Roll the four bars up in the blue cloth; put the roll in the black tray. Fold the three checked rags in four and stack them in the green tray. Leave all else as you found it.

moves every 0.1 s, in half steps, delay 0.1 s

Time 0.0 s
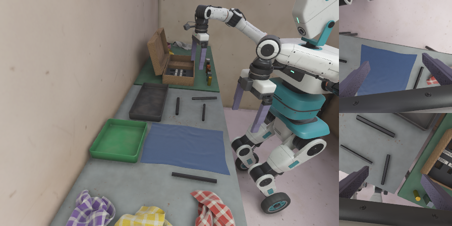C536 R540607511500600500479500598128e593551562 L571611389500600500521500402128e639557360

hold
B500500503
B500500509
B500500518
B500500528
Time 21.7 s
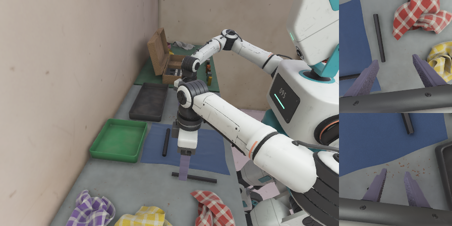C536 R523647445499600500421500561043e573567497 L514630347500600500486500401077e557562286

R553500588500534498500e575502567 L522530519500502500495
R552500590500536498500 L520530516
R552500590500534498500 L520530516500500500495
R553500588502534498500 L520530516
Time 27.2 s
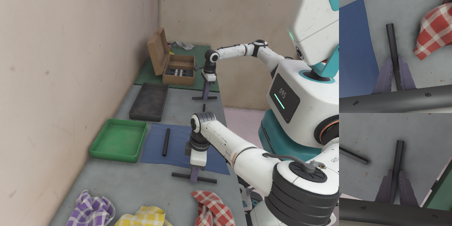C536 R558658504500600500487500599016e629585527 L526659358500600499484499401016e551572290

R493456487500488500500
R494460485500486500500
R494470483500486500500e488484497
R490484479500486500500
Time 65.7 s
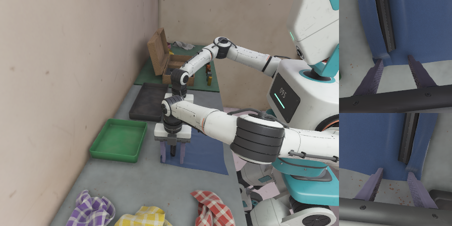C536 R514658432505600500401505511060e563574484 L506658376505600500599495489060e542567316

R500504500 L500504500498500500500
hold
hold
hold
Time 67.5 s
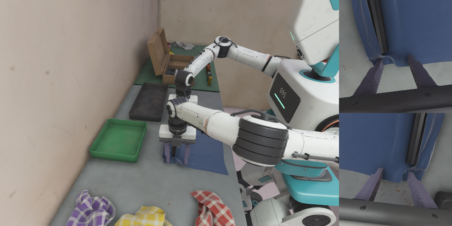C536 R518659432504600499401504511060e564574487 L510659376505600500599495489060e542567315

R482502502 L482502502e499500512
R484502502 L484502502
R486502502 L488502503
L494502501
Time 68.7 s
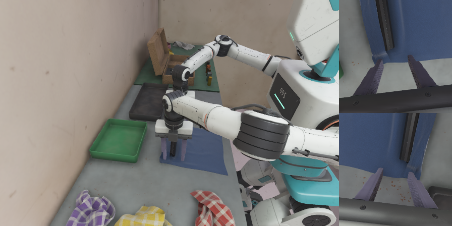C536 R515653432505600500401505511060e563571485 L507653376505600500599495489060e543565316

R529500493 L528500497
R539500490500500500496e511488513 L539502494500500502496
R549502489e514486518 L551502494
R558502488500500502497e516488520 L559502494500500502497
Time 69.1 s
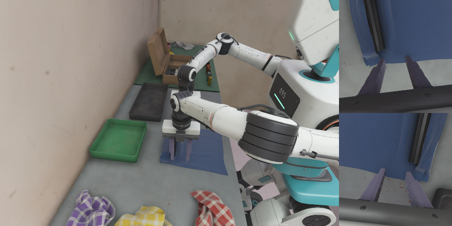C536 R522653430504600500401504511049e565570487 L514653375504600500599496489049e544563313

R564502487e516490520 L563502493
R566502485500500502496e514490518 L569500492500500500496
R568502483e513488513 L572502490500500500500
R572502484500500500496 L573502492500500502496
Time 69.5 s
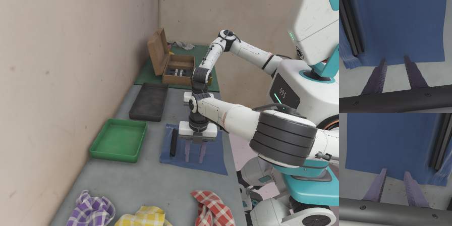C536 R536653427502600500401502511042e568567492 L529653374503600500599497489042e547559308

R570502484500500500500 L571502492
R566500483500500502497 L569502492500500500497
R562502485 L563502491500500500500e511482493
R558502486500500500496 L559502493502500502496
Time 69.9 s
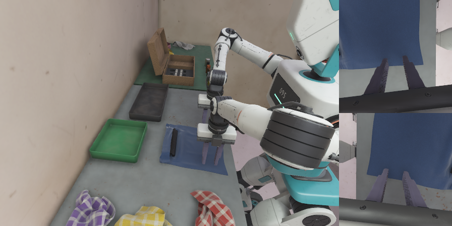C536 R551653424500600500401500511035e571565493 L544653372501600500599499489035e550555304

R550502487500500500500 L551502496
R541502491500500500497 L541502496500500500497
R529502493e499490494 L530500497
R519500496500500500500 L520500498
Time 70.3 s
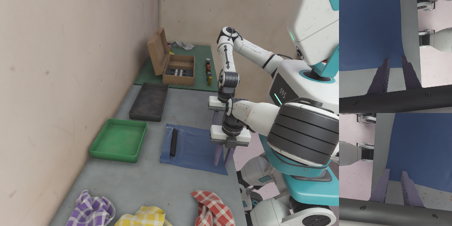C536 R560654422500600500401500511028e571564493 L553654371500600500599500489028e551552304

R508500497
hold
R500500500
hold
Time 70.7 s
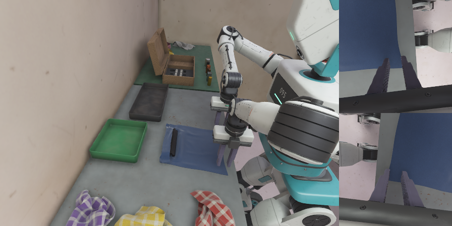C536 R563654421500600500401500511028e570563492 L556654371500600500599500489028e551552304

hold
R500506500 L500506500
R500512500 L498512500
R500516500 L498516500
R500520500 L498520500
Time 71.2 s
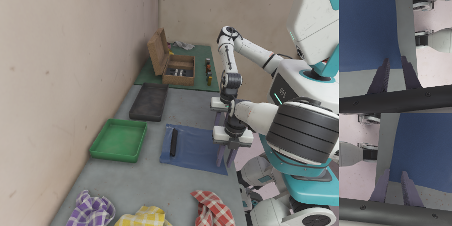C536 R563655421500600500401500511028e570563492 L556655371500600500599500489028e551553304

R500520500 L498520500
R500516500 L498516500
R500512500 L500512500
R500508500 L500508500
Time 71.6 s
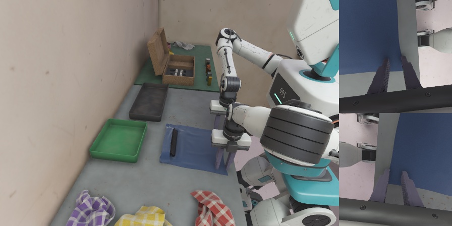C536 R563659421500600500401500511028e569566491 L555659371500600500599500489028e549555305

L500504500
R498504500 L500504500
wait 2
R498504500500500500492 L500504500500500500492
R498504502500500500490 L498504500500500500490
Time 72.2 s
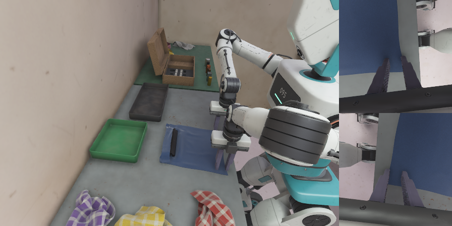C536 R563660421500600500401500511028e569566491 L555660371500600500599500489028e549555306

R494504501 L496504502
R492504501 L494504501500500500490
R490504501 L492504501500500500491
R490504501500500500491 L490504501500500500492
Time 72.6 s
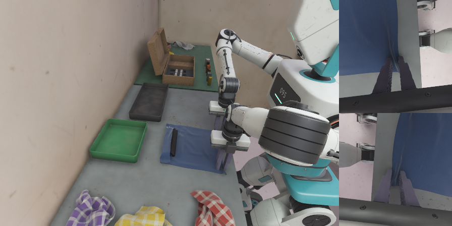C536 R562660421500600500401500511019e569566491 L555660371500600500599500489010e549555306

R488504503500500500491 L486504500500500500495
R488504503500500500495 L486504500
R490504503500500500495 L490504501
hold
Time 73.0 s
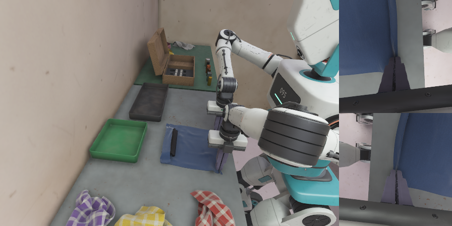C536 R560660421500600500401500511003e569567491 L553660371500600500599500489003e549556305

hold
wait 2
R496500502 L494498499
R492492501 L492492501
R486480502 L488480503
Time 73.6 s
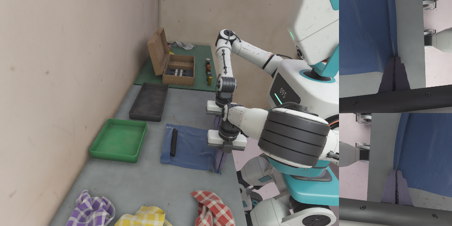C536 R559659421500600500401500511003e569567492 L552659371500600500599500489003e549556305

R480470502 L484470502
R475464503 L478464502e513482493
R472460503e510478501 L476460501
R468456502 L472454503
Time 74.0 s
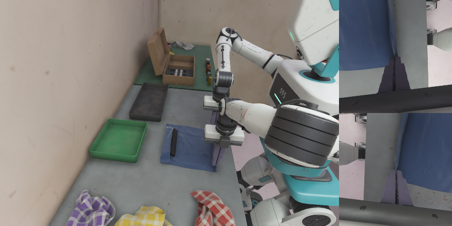C536 R554653422500600500401500511003e570565492 L548653372500600500599500489003e551554304

R465454504 L470454503
R463458504 L467458504
R461460506 L467460504
R459460506500500502500 L463460504
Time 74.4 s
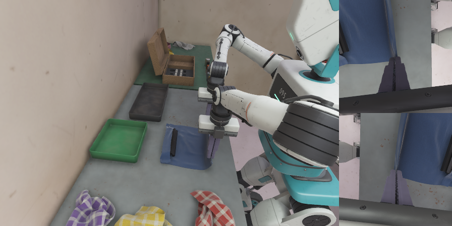C536 R547643423500600500401500511003e572561492 L541643372500600500599500489003e553551302

R455460505 L457460503500500502500
R449458504502500502500 L451458505500500504500
R443456506502500504500e496482483 L443458506500500504500
R441460506502500504500e496484483 L439460507500500504500
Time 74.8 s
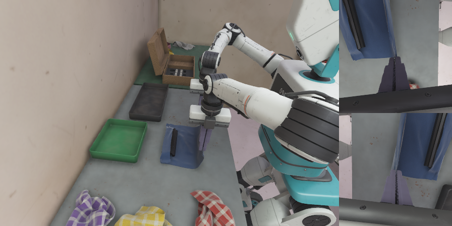C536 R536634424499600500401499511003e571559491 L531634373499600500599501489003e553550303

R439466507502500504500e494490483 L437464507500500504500
R437474507501500506500e490496481 L437474507502500504500
R437482507501500506500e490500483 L439484507501500506500
R439492507499500506500e486504480 L439492507499500506500
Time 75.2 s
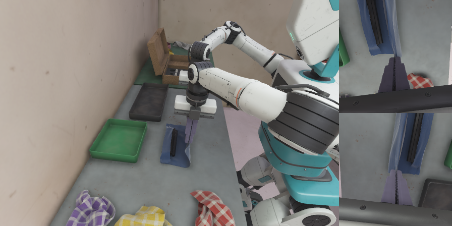C536 R523627425496600501401496511003e570556487 L518627375496600501599504489003e552549307

R439498509499500506500 L437498509499500506500
R436502511501500506500 L436502511501500506500
R436504511501500506500 L436504511501500508500
R438504511501500508500 L437504509501500508500e489508529
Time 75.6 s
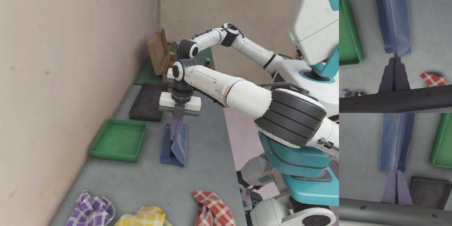C536 R509626427492600501401492511003e566558482 L504626377492600501599508489003e549551312

R441504509501500508500 L438504511501500508500
R443504510501500508500 L443504510501500506500
R445506508501500508500e489506477 L447506506501500506500
R449508506501500508500 L451508507501500508500
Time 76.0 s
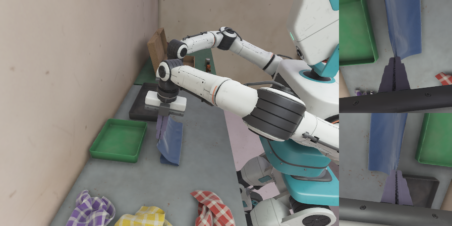C536 R497628430487599501401487511003e563561478 L491627379488599501599512489003e546554319

R451510505501500506500 L455510505501500508500
R453518505499500506500 L457518505501500508500
R455524505501500508500 L457524505499500508500
R457526505501500508500 L463528506499500506500
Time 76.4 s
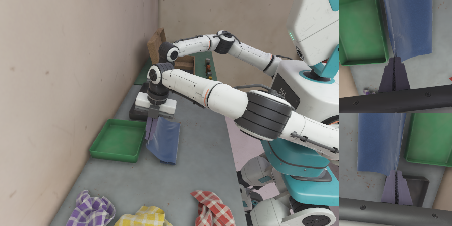C536 R486631431483599502402483511003e560564472 L481631380483598502598517489003e544558323

R461528506501500506500 L465528504501500506500
R468528502501500506500 L470530503501500506500
R472530503501500506500 L474528501501500506500
R475530503499500506500 L480528502501500506500
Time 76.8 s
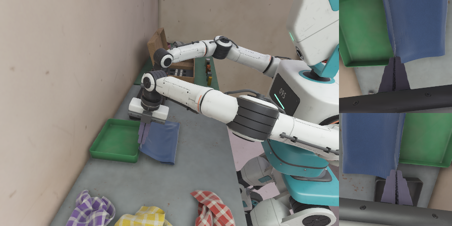C536 R478637432479598503403479510003e558569468 L474637381479598502597521489003e542563327

R482530502499500506500 L482528502499500506500
R484530502e498508496 L486530502500500504500
R486530502502500504500e497508494 L486530502502500504500
R490522501 L488524501
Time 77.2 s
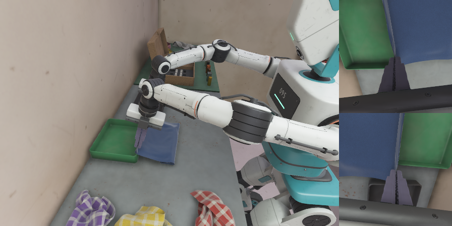C536 R474643432476597503404476510003e556572467 L470643382476597503596525489003e541567328

R494516501500500502500 L494518501500500502500
L498508502500500502500
R500502500 L500502500
hold
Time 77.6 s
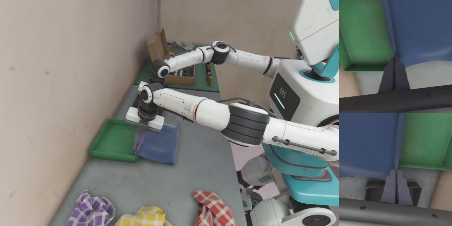C536 R473646432474597503404474510003e556574466 L469646382474597503596526489003e540569329

hold
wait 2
R506502499 L506502499500500498500
R512504499500500496500 L512504499498500496500
R518506498499500492500 L518504498499500494500
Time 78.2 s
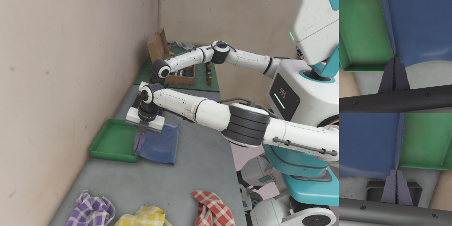C536 R474647432475597503404474510003e556574467 L470647381475597503596525489003e540569328

R523508496499500492500 L522508498499500492500
R524510499499500492500 L523510496499500490500
R520512498499500490500 L520512498499500490500
R514516498499500490500 L514514498499500492500
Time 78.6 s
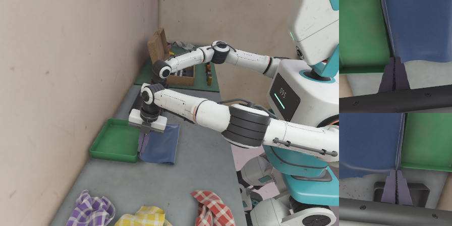C536 R479648432481598502402481511003e556574468 L474648381481598502598519489003e540569328

R510518497499500492500 L510520499499500492500
R506522499499500492500 L506524501499500492500
R506528501499500492500 L506526501499500492500
R504528498501500494500 L504528498499500494500
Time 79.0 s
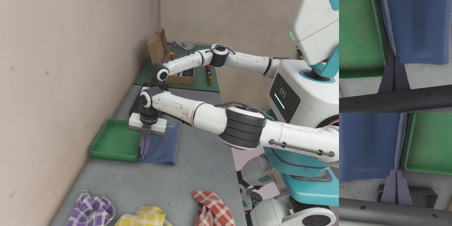C536 R481653431487599501401487511003e555577466 L476653381487599501599513489003e540572330

R504524498500500496500 L504524498501500494500
R502518500500500496500 L504520500500500496500
R502514500 L502514500
hold
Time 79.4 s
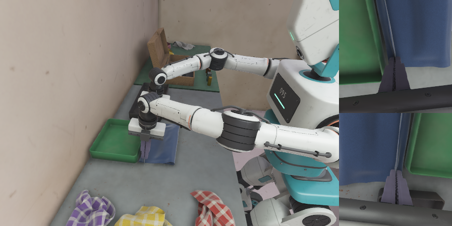C536 R481658431491600501401491511003e554581464 L477658381491600501599509489003e539576331

R500502500
hold
L500500500500500498500
hold
hold
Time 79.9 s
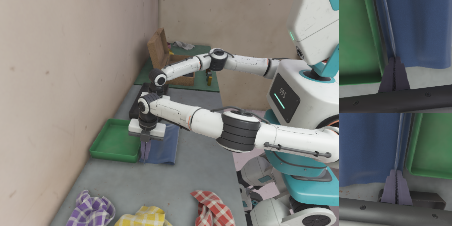C536 R481658431491600501401491511003e554581464 L477658381491600501599509489003e539576331

hold
R500500500500500500506 L500500500500500500506
hold
hold
hold
